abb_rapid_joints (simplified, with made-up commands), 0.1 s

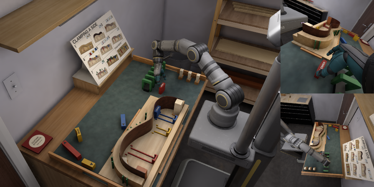R joints 30 58 4 59 22 98 -108, 448 -132 96, -42 3 -91, 6 100 0, 41, tips 13 2 105, 12 75 106, 5 37 62. Torso joints 590. Base. Camera 63 958 1105, 31 -65 -69, -90 -44 1
MoveAbsJ [29.6,57.9,4.2,59.4,22.1,98.5,-107.9], v10, fine, tool0;
g_MoveTo 41.4;
Set_thumb [12.6,1.8,105.1];
Set_index [12.5,75.0,105.6];
Set_middle [5.1,36.6,62.0];
Set_torso [590.4];
Set_base [0.0,0.0,0.0];

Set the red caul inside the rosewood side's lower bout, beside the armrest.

MoveAbsJ [29.7,60.7,4.2,58.1,22.1,96.9,-108.3], v150, fine, tool0;
g_MoveTo 39.1;
Set_thumb [12.6,4.6,105.0];
Set_index [12.5,70.9,105.5];
Set_middle [6.1,36.6,62.3];
Set_base [0.0,-0.1,0.0];
